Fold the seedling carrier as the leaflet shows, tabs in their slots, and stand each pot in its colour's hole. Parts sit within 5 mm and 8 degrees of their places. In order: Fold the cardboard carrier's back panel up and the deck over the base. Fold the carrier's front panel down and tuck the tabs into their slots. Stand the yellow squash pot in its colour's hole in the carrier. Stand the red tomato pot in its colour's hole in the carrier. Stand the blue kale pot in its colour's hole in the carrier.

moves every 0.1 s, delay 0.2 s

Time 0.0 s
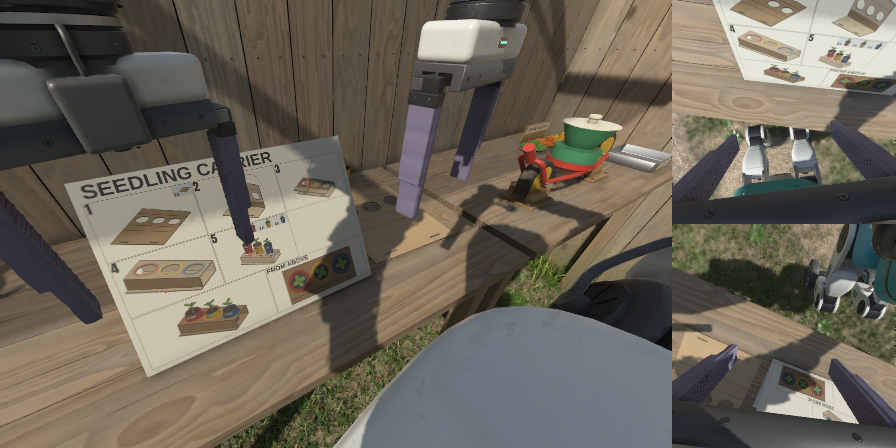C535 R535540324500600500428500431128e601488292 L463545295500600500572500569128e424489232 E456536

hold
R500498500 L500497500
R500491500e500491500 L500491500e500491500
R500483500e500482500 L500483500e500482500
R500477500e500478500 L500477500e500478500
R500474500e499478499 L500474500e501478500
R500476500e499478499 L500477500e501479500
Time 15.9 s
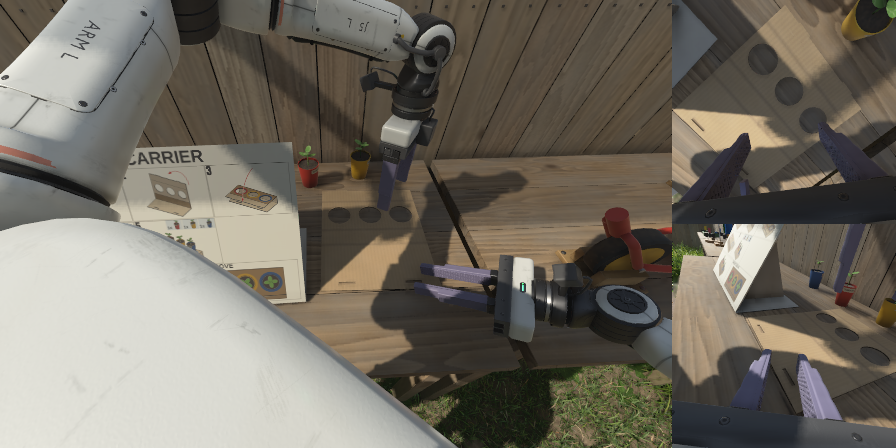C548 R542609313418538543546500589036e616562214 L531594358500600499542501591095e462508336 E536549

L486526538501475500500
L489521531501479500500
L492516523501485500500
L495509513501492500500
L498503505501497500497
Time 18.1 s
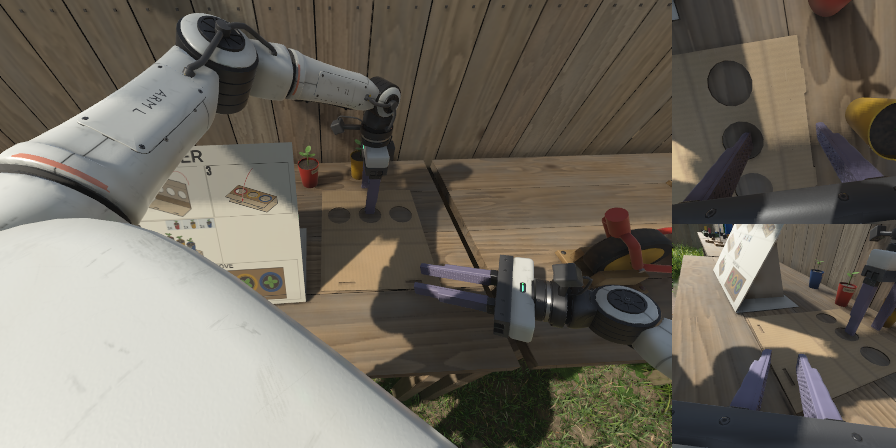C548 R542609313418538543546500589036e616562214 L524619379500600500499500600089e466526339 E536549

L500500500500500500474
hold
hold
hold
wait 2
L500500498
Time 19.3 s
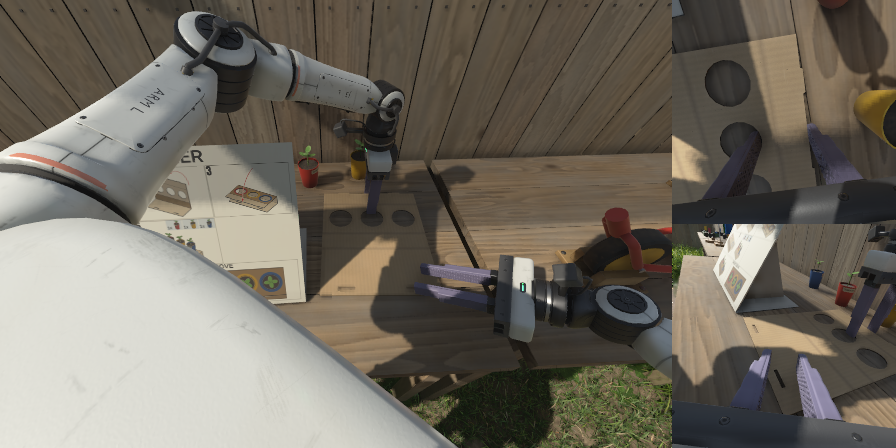C548 R542609313418538543546500589036e615562214 L527619373500600500504500600066e465526340 E536549

R498509502 L510500480499507500500
R499506501 L506499489
hold
hold
hold
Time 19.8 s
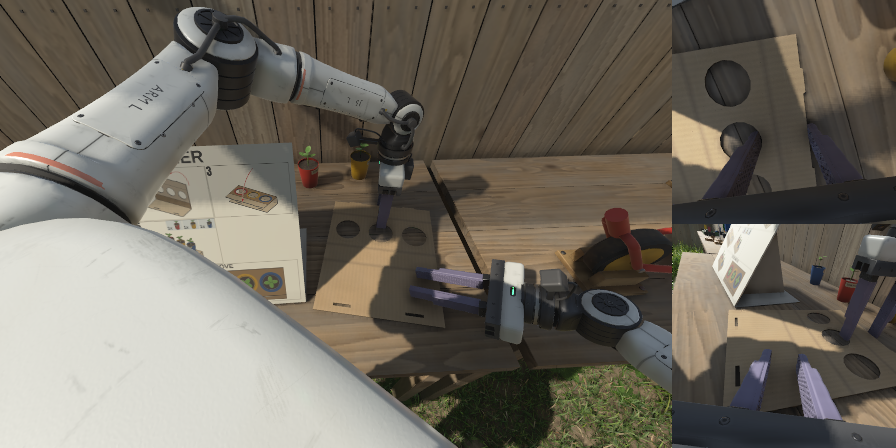C548 R541614313418538543546500589036e614565215 L532619363500600500516500599066e466524339 E536549

R500507500
R500514499500499500500e493515499
R500517499e491519498
R501519499 L500500500501500500500
R502520498 L500497500503500500500
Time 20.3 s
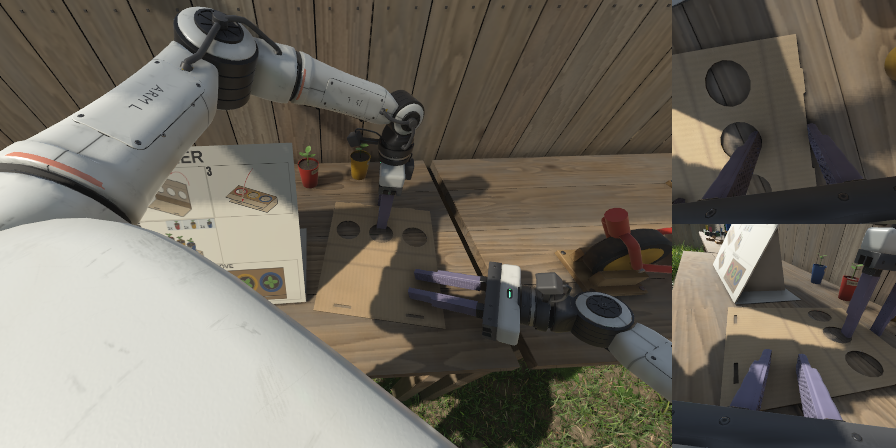C548 R541616314417536542545500589036e612570215 L532619363500600500516500599066e466524339 E536549

L500492499506500499500
L499486498511500498500
L499481497514500498500e487480498
L499478495515500498500e489484498
L499478494515500498500e491484497
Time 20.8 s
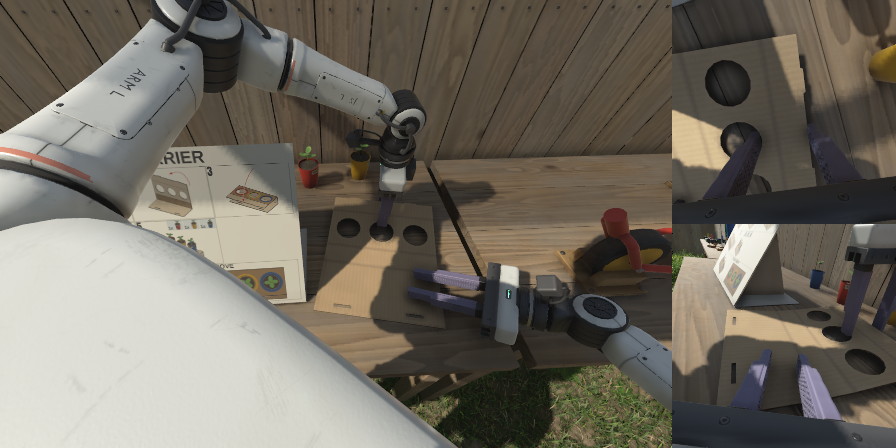C548 R541616314416534543545499589036e611571215 L532614363503599515515485598066e464519339 E536549

L498478492515500499500e494484496
L498478491515500499500e496489497
L498479489515500498500e499491497
L498480488515500498500e505487495
L498481487515500499500
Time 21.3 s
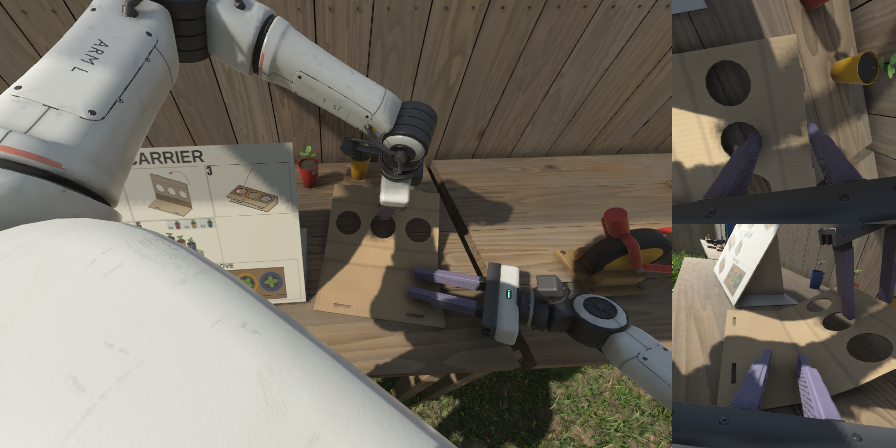C548 R541616314416533543545499589036e611571215 L531601359508586550513450585066e460509337 E536549

L497482486515500499500
L497483485514500499500
L497485486513500499513
R501520496 L498489489510500499500
L499493492507500500500
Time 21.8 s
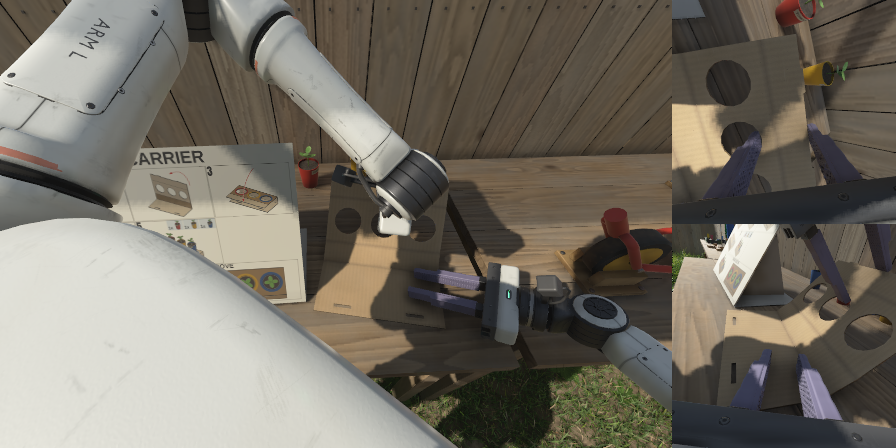C548 R541616314416533543545499589036e611571215 L530591351512567573510426566066e469504333 E536549

L499496496503500500500
hold
hold
hold
hold
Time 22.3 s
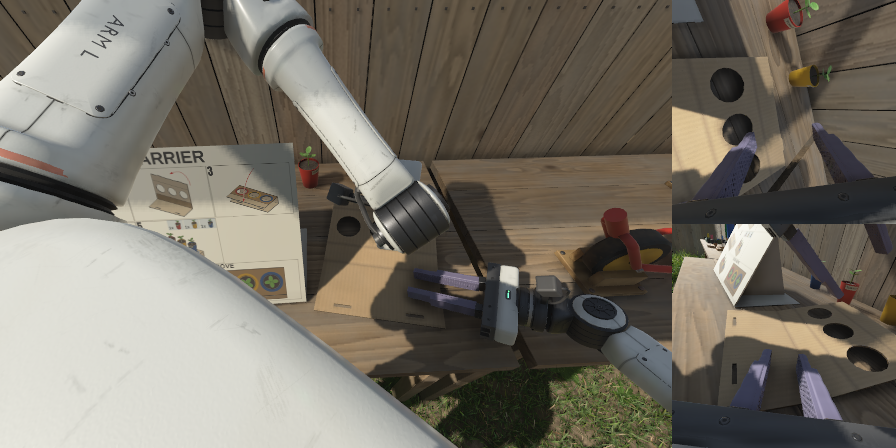C548 R541616314416534543545499589036e611571215 L530589349512561578509421561079e472503332 E536549

L501502502499500500489
L502502507496500501500
L502503513492500502470
L503504520487500502500
L504505524484500502469
L504505525482500502500
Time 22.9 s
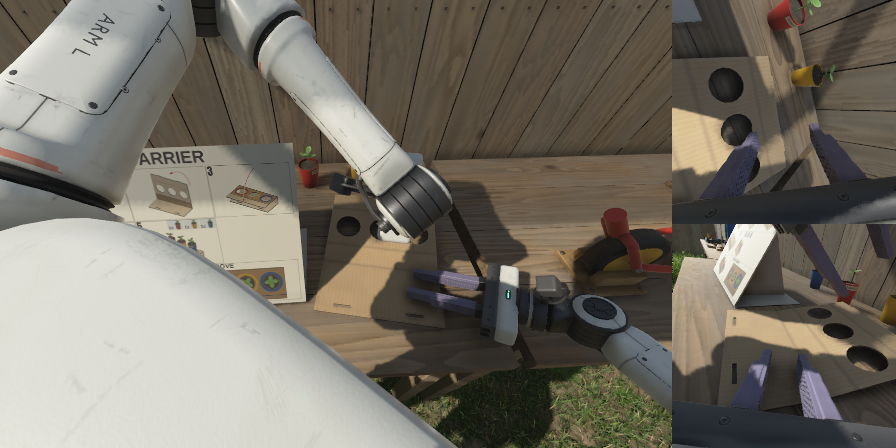C548 R541616314416533543545499589036e611571215 L530589351511566574510425565060e468503333 E536549

L504505526482500503487
L505507527482500502500
L505511527482501502500
L505519529482501503500
L505527528484500503500
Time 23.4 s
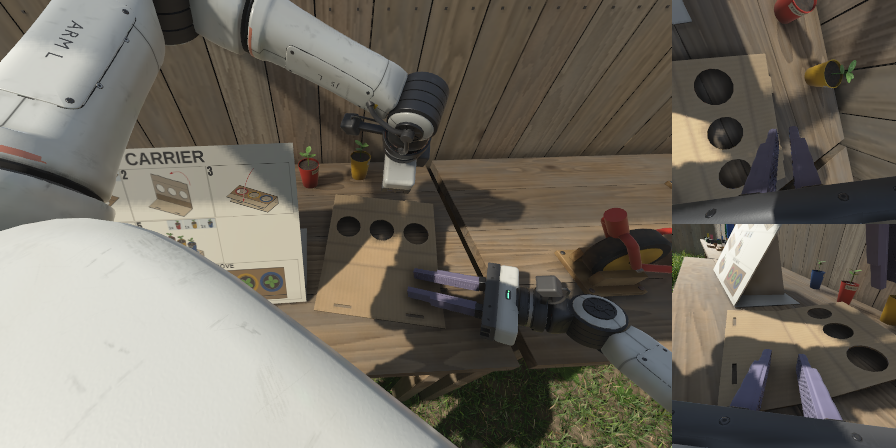C548 R541616314416534543545499589036e611571215 L532592366507589545513454588016e457508337 E536549

L504536522488500502500
L502541515491501501500
L501536509495501500500
L501527505498500500500
L501514503
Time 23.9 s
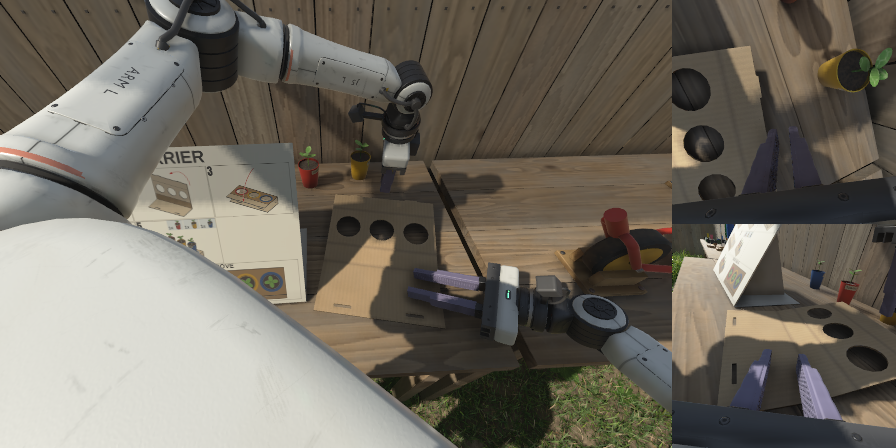C548 R541616314416534543545499589036e611571215 L534607377503597523515477596016e464521340 E536549

L501505502
hold
hold
hold
hold
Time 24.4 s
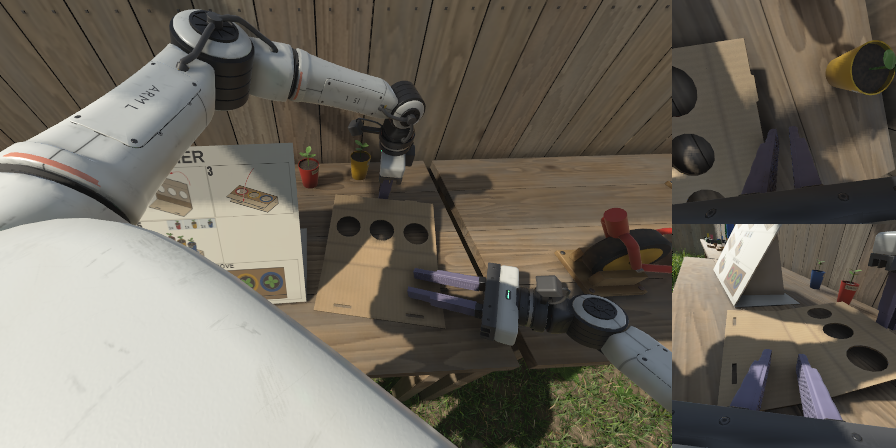C548 R541616314416534543545499589036e611571215 L534614378503598521515479597016e465525340 E536549

L501502502
hold
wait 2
L499499496e499495500
L499495492e496490499
L499487492
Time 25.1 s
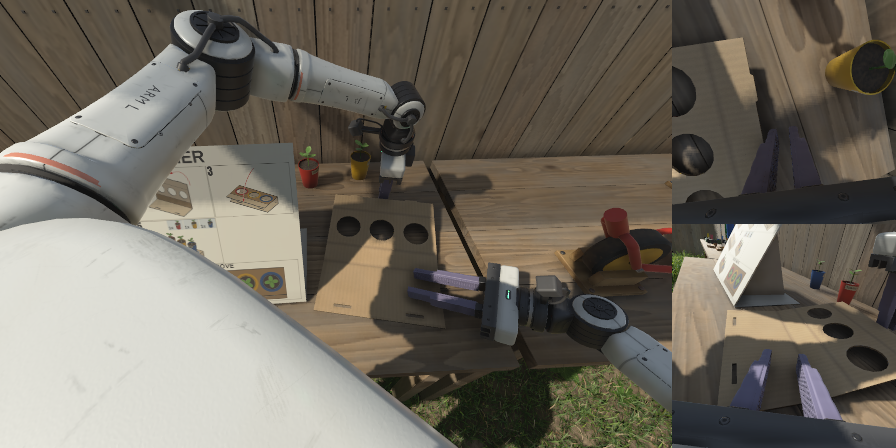C548 R541616314416534543545499589036e611571215 L534614378503598521515479597016e465524340 E536549

L499482493
L499479490
L498476487498500501516
L498472482495500501500
L497469477493500501539
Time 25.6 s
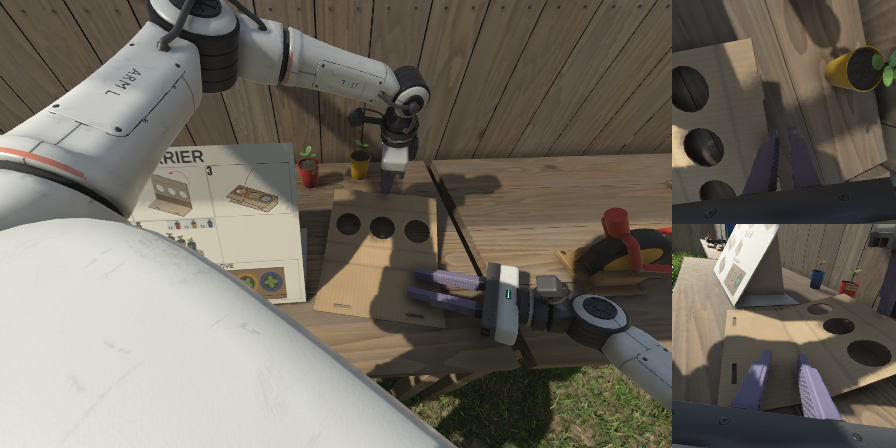C548 R541616314416534543545499589036e611571215 L534604373504598522515478596015e462517339 E536549

L496469470491500502500
L495471464489500502540
L495479455487501502540
L495489449486501503540
L494495452487501503540e496496499
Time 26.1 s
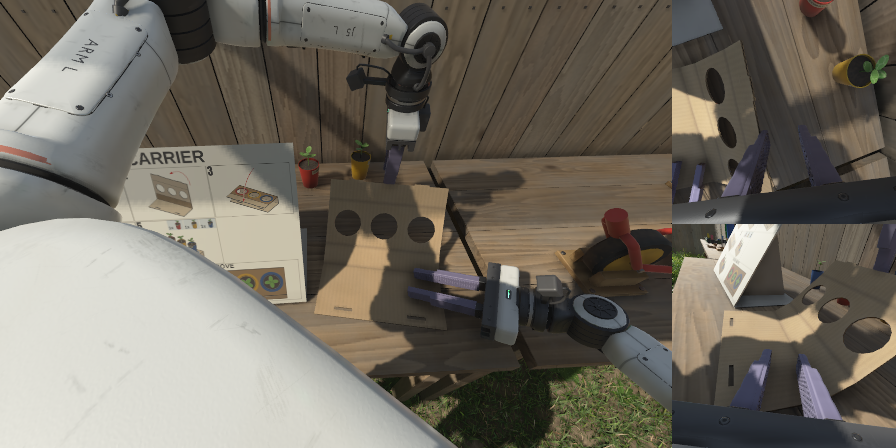C548 R541616314416534543545499589036e611571215 L532586363503599512514488598051e458510338 E536549

L494499452486501503538e496497499
L493508453487500503500
L494515456490500502500
L494521460492500501500
L495525465493501501500
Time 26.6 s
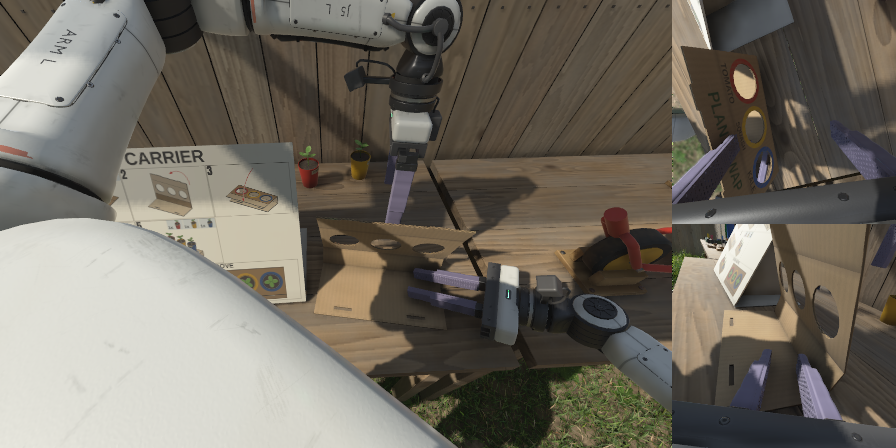C548 R541616314416533543545499589036e611571215 L528585333498599486515514598128e455509338 E536549

L496523474495501501500
L497519483496500501500
L498511493
hold
L500502502
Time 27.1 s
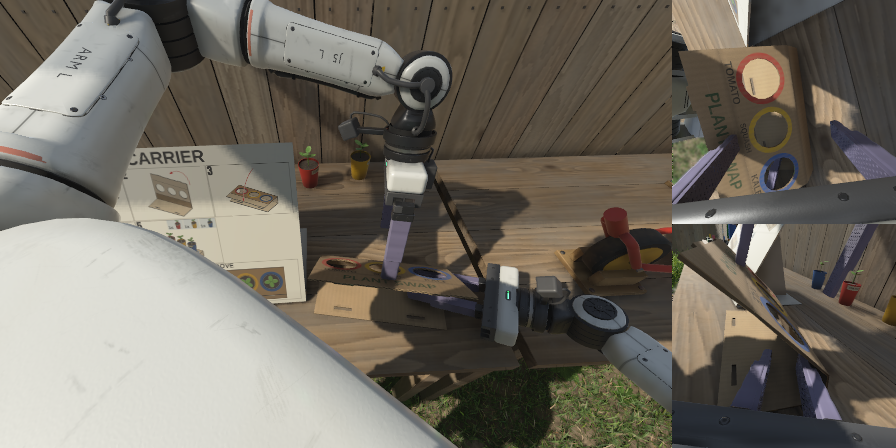C548 R541616314416533542544500590035e611571215 L525595318497597477514524596128e454514339 E536549

hold
L500503501
R504520502 L500508497
R505520504 L499514493
R506520505 L499519490
R506520506 L499521489500500500500e503504501
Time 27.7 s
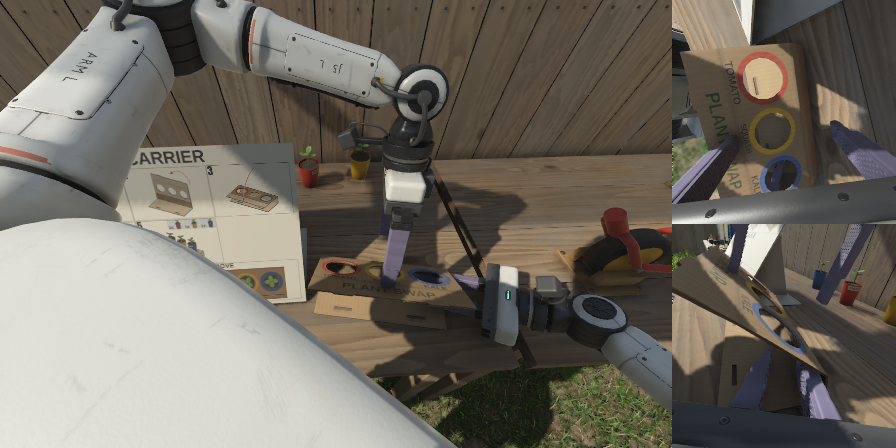C548 R541616314415533541544500590034e611571216 L525598316497597476514524596128e455515340 E536549

L499519490500499500500e504502500
L499515492
L500509495
hold
hold
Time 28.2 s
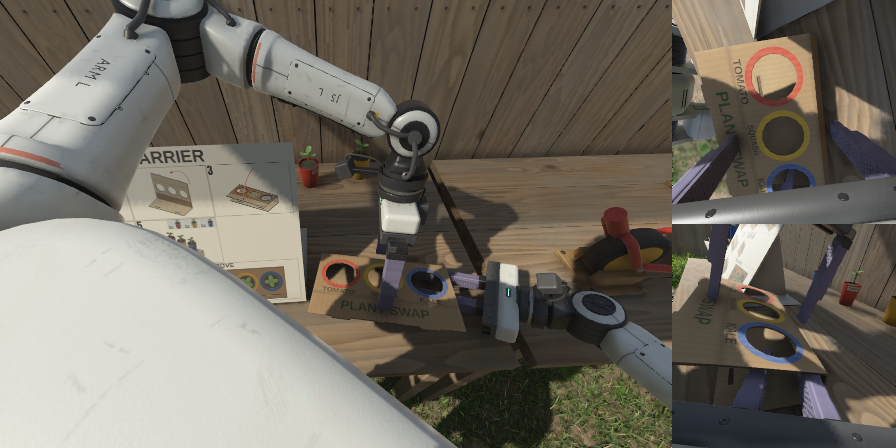C548 R541616315415533541544500590034e611572217 L524605311497597476513524596128e456517340 E536549

hold
hold
L501508501503500500500
L501514500506500499500
L501516499507500499500
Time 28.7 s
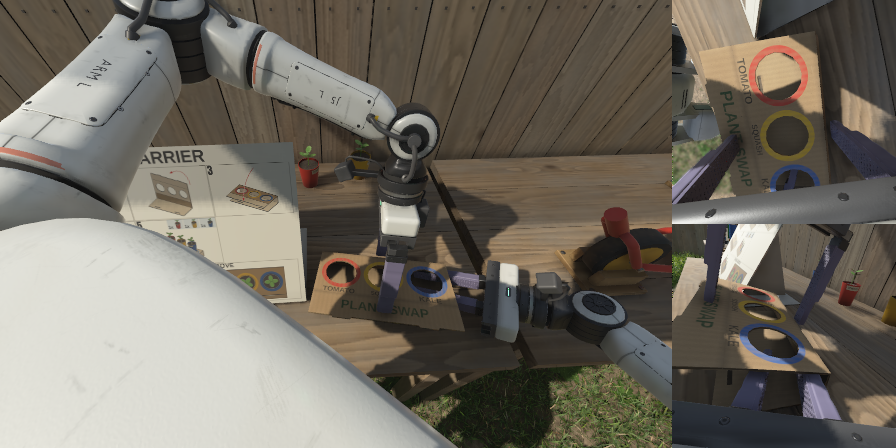C548 R541616315415533541544500590035e611571217 L524606310497597477513524596128e456517340 E536549

L501516500507500499489
L501518502508500499500
L501519504510499499472
L501515506512499499500
L501510509512500499500
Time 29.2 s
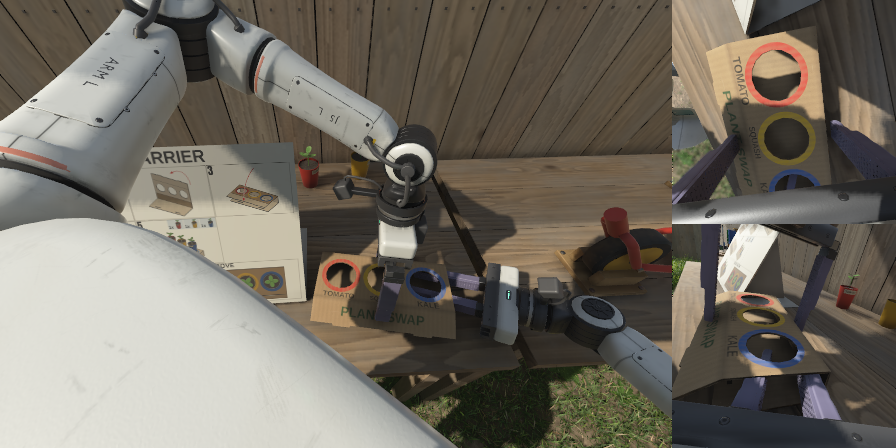C548 R541616315415530543545499590034e610573216 L524612310499599489514511598126e460516340 E536549

L501505504
hold
L500502501501500500500
hold
hold
